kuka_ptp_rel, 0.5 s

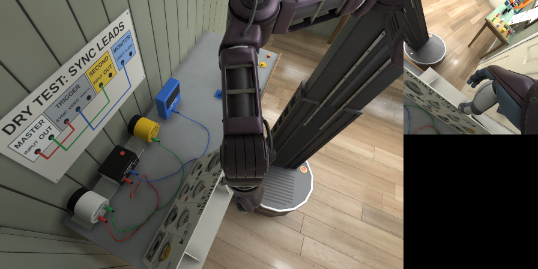R joints 77 61 -88 77 -83 75 114, 486 -359 1151, -7 -41 -91, 16 90 -42, 44, tips 13 11 104, 20 67 105, 5 68 105, -9 33 55, -18 33 50. Torso joints 929. Base. Camera 643 -415 1644, -48 -9 -87, -27 96 5

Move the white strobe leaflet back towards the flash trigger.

PTP_REL {A1 0.81, A2 -1.16, A3 -5.55, A4 -3.54, A5 2.59, A6 -4.16, A7 -3.20}
GRIP(44.0)
SET_torso({t1 -1.1})
SET_base({forward -0.3, left 0.1, turn_left 0.01})
